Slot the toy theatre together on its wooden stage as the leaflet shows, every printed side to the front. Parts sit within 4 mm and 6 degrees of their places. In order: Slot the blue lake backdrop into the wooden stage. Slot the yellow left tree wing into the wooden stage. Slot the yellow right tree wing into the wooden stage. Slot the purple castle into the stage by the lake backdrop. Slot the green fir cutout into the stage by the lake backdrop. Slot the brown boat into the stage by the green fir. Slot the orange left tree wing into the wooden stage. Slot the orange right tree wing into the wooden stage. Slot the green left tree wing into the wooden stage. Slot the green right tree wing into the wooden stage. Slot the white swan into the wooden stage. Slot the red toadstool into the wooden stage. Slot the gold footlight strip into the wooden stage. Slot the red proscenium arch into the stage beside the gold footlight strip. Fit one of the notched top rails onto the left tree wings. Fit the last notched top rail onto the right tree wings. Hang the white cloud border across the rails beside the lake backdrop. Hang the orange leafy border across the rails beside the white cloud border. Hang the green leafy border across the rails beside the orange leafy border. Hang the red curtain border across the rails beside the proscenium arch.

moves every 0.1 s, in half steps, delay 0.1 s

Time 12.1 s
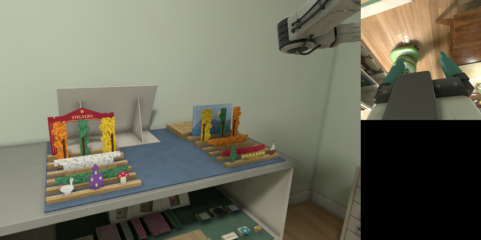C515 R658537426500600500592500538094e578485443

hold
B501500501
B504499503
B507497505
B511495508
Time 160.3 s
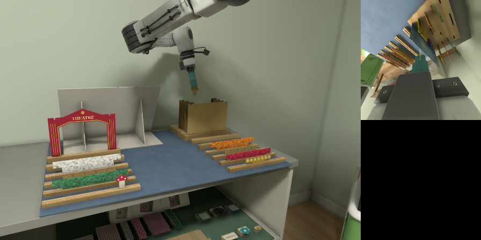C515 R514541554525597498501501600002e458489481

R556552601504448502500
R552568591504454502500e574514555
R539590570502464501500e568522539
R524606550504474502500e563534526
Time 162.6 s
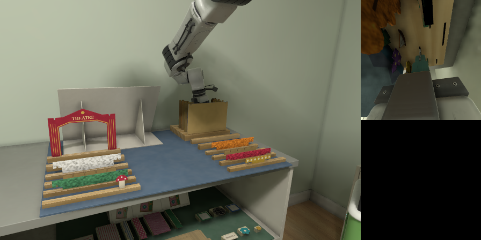C515 R528587580523597510458500591002e492504498

R500520500
R500524500
R498532499
R499534497
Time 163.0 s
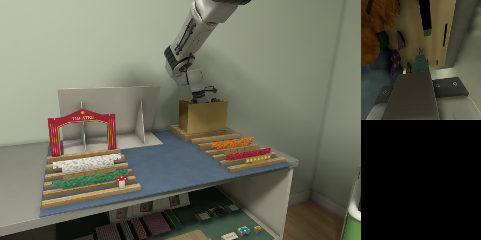C515 R528588580524597510458501591002e494505499

hold
hold
R502502501500500500510
hold
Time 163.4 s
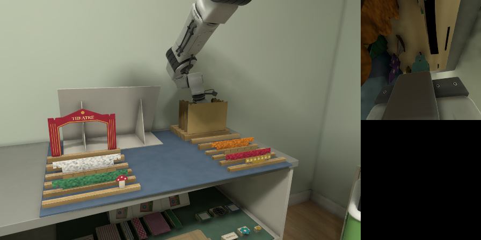C515 R528592579522597510458500591002e496506499

hold
hold
hold
hold
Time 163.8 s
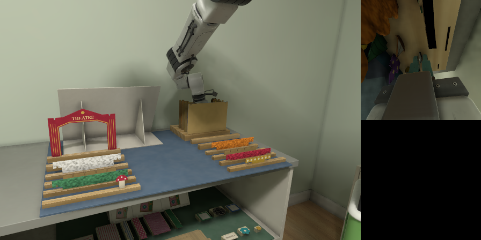C515 R529593579522597510458500591012e496506499

hold
hold
hold
R500476500
R500450500
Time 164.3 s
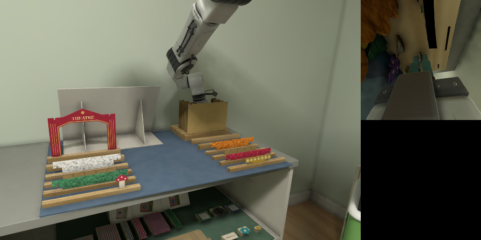C515 R529591579522597510459500591012e495506499

R498418499
R498396495e443464495
R490384478e429458488
R482390457499500502500
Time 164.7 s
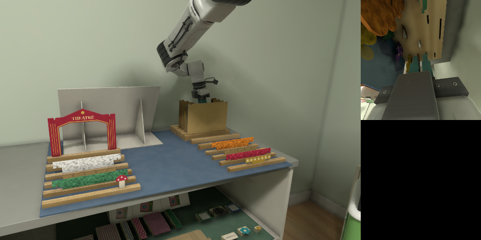C515 R528574579522597511458499591012e487501497

R470408430497500503500
R460430408497500503500
R451456393497500503500e416498423
R450474386496500505500e423502413
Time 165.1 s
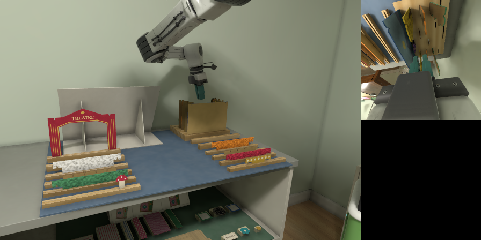C515 R521556563520597510458499591012e470497488

R450490381496500505500e434508407
R450502381496500505500e441512402
R448510381496500505500e448512396
R448514381494500504500e456510393
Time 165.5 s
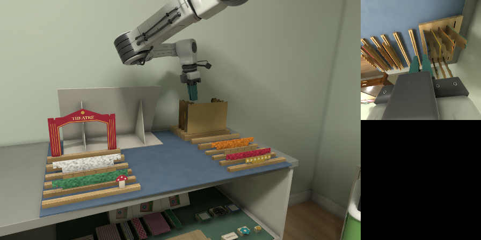C515 R510554539516598509458499591012e455498468

R450516381494500504500e462508389
R449520383496500505500e468504385
R449520383e473498379
R450520381497500503500e479490375
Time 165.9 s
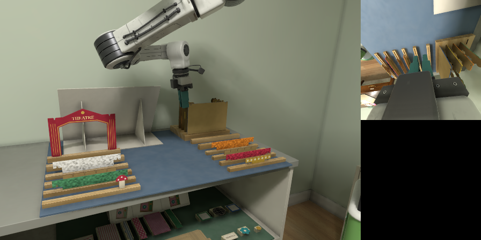C515 R499558514513599507458499591012e446500444

R447520382496500505500e486484373
R447518382496500505500e495476373
R449518383496502505500e502470372
R450520381496500505500e511464371
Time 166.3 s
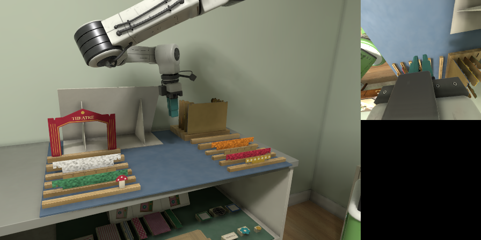C515 R487562486510599505458499591012e443495410

R449520383496500505500e517458372
R449518383496500505500e527454376
R451518384e535448382
R451518384498500504500e543442388
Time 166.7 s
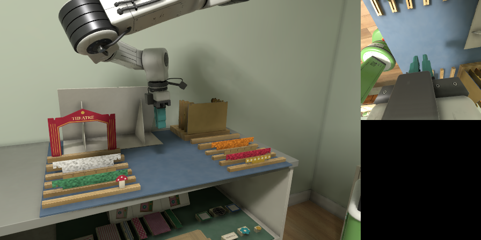C515 R478566465507600503458500591012e447488390

R449518383498500505500e548440397
R448518385496500505500e550440406
R448518385496500505500e556446418
R450518386e557444425
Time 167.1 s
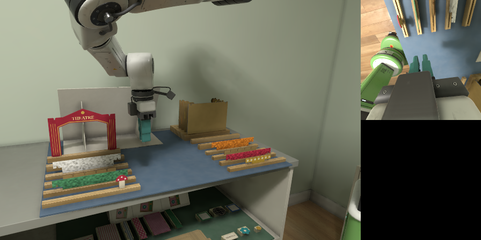C515 R467570440503600502458500591012e457476367

R454518392498500504500e552452442
R459516405498500504500e544460456
R471512432498500504500
R483508460
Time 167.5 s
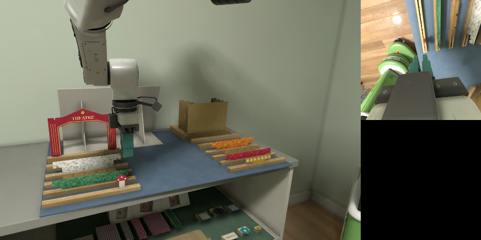C515 R457574419501600501458500591012e468466354

R491504481
R496502494
hold
R500502500
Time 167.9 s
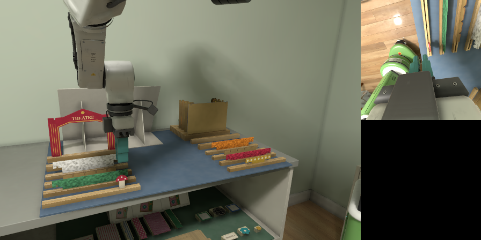C515 R456575415500600500458500591012e471464352

hold
hold
hold
R499510508
R495526515
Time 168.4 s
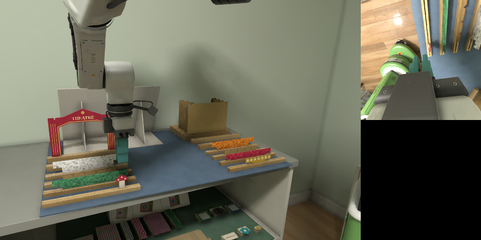C515 R456575415500600500458500591012e471464352

R489544526500502500500
R486554531
R488554527e489558524
R493548516e508560512
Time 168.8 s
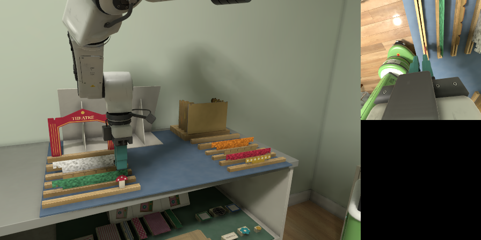C515 R453585420500600500459500591012e467476357

R496540509499502502500e513548506
R498530504
R500516500
R501506498
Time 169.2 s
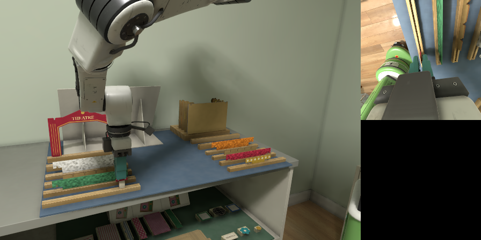C515 R452593422500600500460500592012e469483359

hold
hold
R500498500500500500488
hold
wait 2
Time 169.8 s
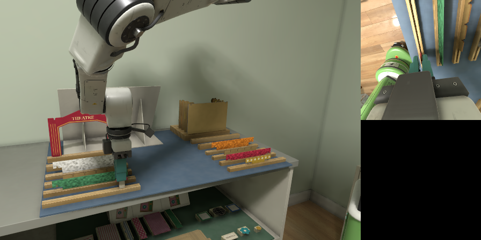C515 R452593422500600500460500592012e469483359

hold
hold
hold
hold
R500478500
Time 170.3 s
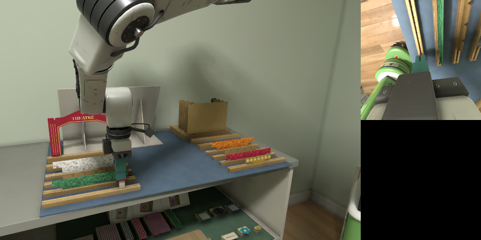C515 R452593422500600500460500592002e469483359

R502458501
R505448509500506500500
R510450526500514500500
R521448557500530500500e457472529
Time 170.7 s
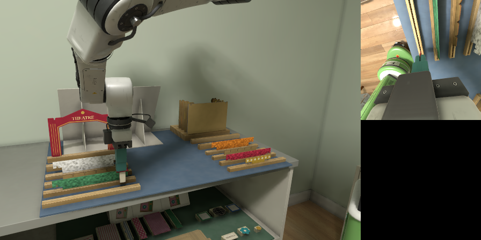C515 R453585423499600500463500593002e468479357

R530448585500548500500
R537450604500558500500
R541454610499562497500
R541456615498564499500e419494608
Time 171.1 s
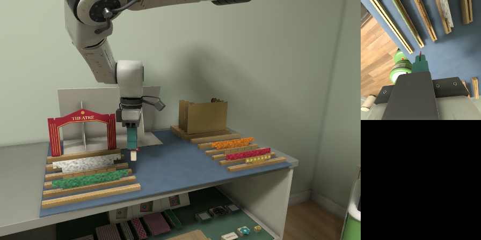C515 R461573445500600500503500600001e452475372

R543458615500564500500e423490623
R543460615500566500500e434492635
R543462615500566500500e445492638
R542462617500564500500e457490641
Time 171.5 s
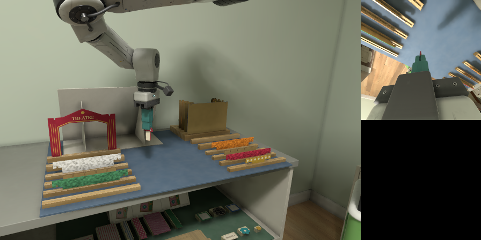C515 R469565466500600500544501590001e441473393

R543462615501564498500e471486640
R543464615501564498500e482484639
R543464615502566501500e494484637
R542464617502566501500e505482636
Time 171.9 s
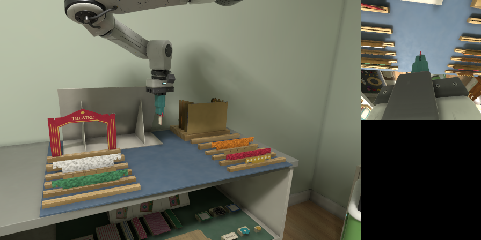C515 R478558491500600500580500560001e434470423

R542464617500566500500e514478631
R542466617500564500500e524480624
R545468616501566498500e531482617
R545470616501566498500
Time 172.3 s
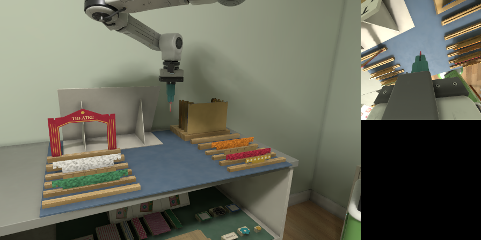C515 R488549519500600499600500509001e439465458

R542472617502566501500
R542476617502566501500
R543480620502568501500e561494599
R545484621502568501500e569496596
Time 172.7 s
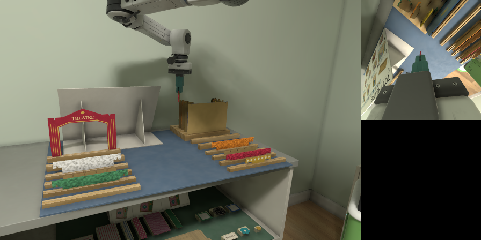C515 R497544544500600499592500461001e450464480

R545490621502568501500e577500593
R543502620500568500500e585510586
R542514617502566501500e593520581
R536536601503558499500e593534567
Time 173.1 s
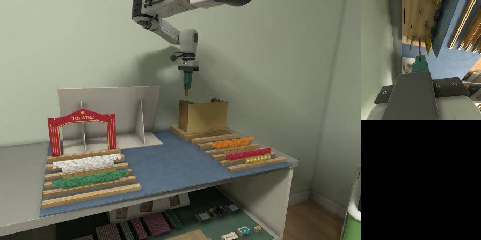C515 R506544566500600499566499425001e463465495

R530562581502546501500e589544551
R516588549502528501500e571554532
R505606522502514501500e553564513
R496618505e543568502
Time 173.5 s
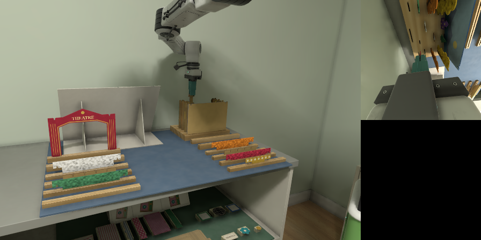C515 R511558581501600499543499409001e482474507

R496618498e546566501
R496592498
R496562498
R496534498
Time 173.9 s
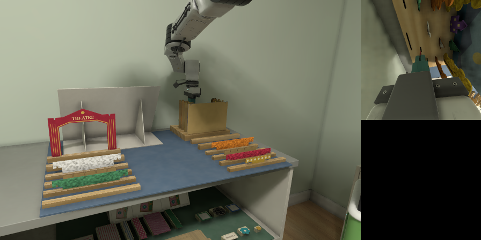C515 R511579581501600499541499409001e493487508

R498518499
R500506500
hold
hold
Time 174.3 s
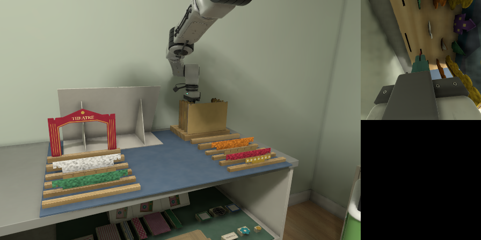C515 R511583581500600500542500409001e495490507

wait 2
R498508499
R499514497
R501516498502500501500
R500514500
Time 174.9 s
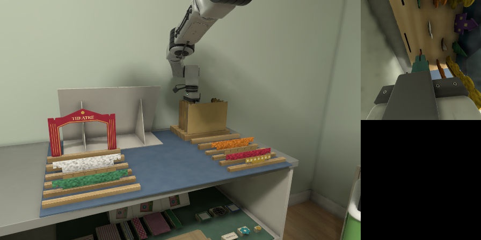C515 R511584581500600500542500409001e496491507

R500518500
R500522500
R500524500
R500524500
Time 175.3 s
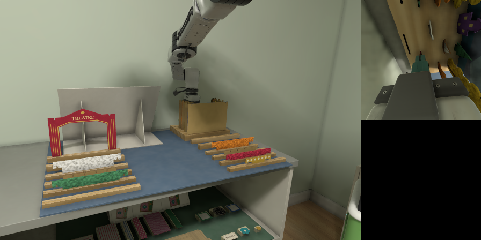C515 R511588581500600500542500409001e499494507

R500514500
hold
hold
R500500500500500500510
hold
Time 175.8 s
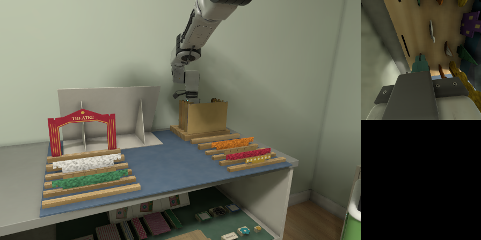C515 R511591581500600500542500409001e503496507

hold
hold
hold
hold
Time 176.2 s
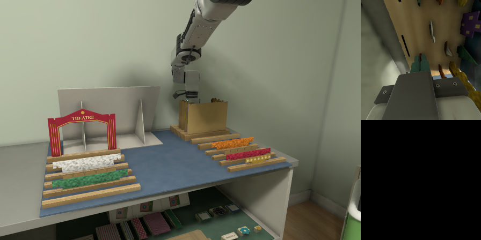C515 R511592581500600500542500409011e503496507

hold
hold
R500478500
R500452500
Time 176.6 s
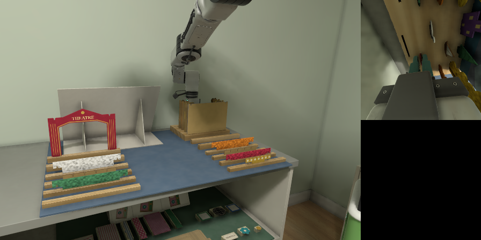C515 R511592581500600500542500409011e503496507

R498418499
R501394498e430434500
R499380497e436424500
R500382489498502499500e442428494
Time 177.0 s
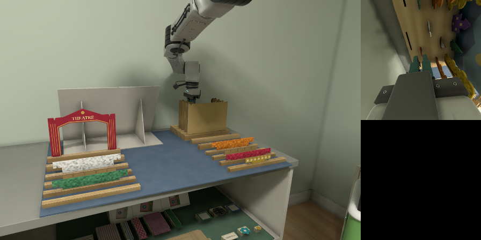C515 R511576581500600501542501409011e490486507

R500396465499510497500e427438476
R501414435500522496500e413448459
R498442405501532494500e405462443
R498466385500538491500e406476430
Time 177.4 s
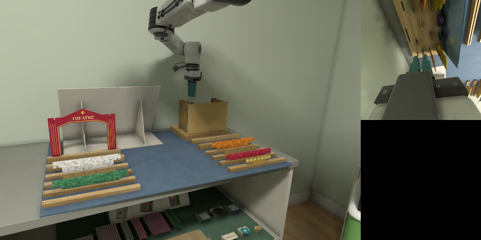C515 R511554574501600501535501406011e474473502

R499486375500540491500
R500496371500542491500
R500508371498542490500e435506421
R500516371498542490500e442506419
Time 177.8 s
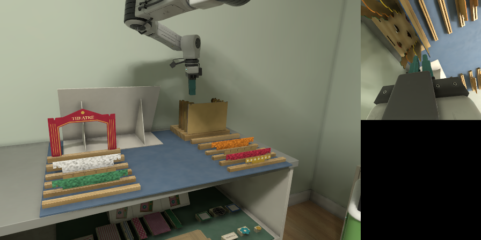C515 R510550549507600502507501400011e456469486

R500520371498542490500e450508421
R500524371496542489500e456510421
R500526373495542491500
R499528375495542491500
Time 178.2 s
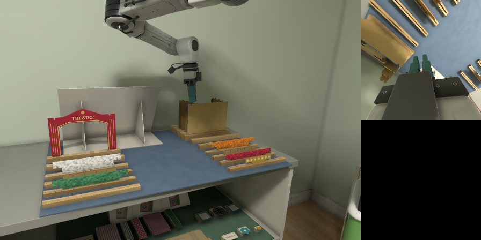C515 R510554522513599497477501403011e445471469

R500530373495540491500
R498530372494540493500e476504430
R497530374494540493500e481496439
R496528376494540493500
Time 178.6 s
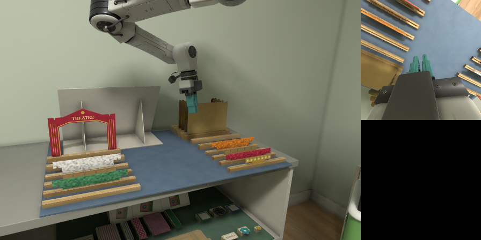C515 R510560495517598490449500414011e438473453

R497528374494540493500
R497528374494540495500
R497530374492540494500
R496530376492540494500
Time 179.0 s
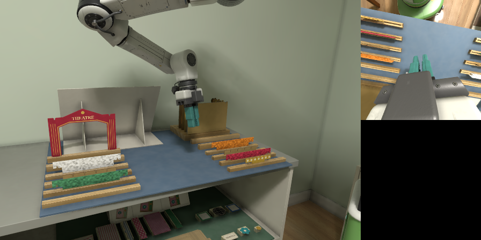C515 R509566468517597482426500433011e435472441

R496526382493538497500
R496522395495534498500e501508468
R498518427495524498500e501518459
R497512457496514498500e504518467
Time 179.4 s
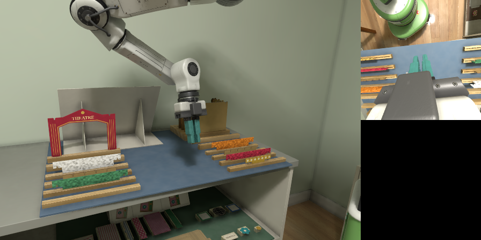C515 R508572443514595473410500455011e435473433

R499506482e503512484
R501504494e503508493
Re501504498
hold
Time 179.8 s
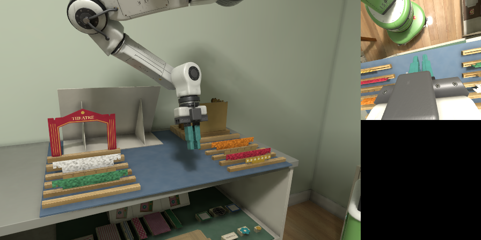C515 R508574438513595471408500461011e435476428

hold
hold
R500500500
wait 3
B500500495
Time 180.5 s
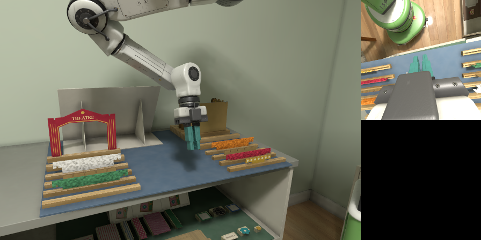C515 R508575437513595470408500461011e435476428

B501501486
B501503477
B501504467
B501504458
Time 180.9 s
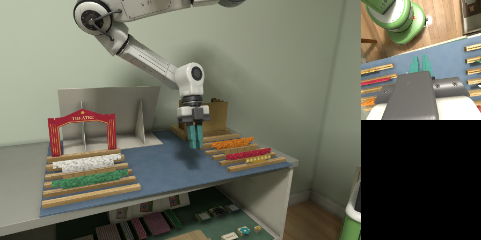C515 R510575441511595470406500466011e437476434

B501505450
B501506442
B501506436
B502507430
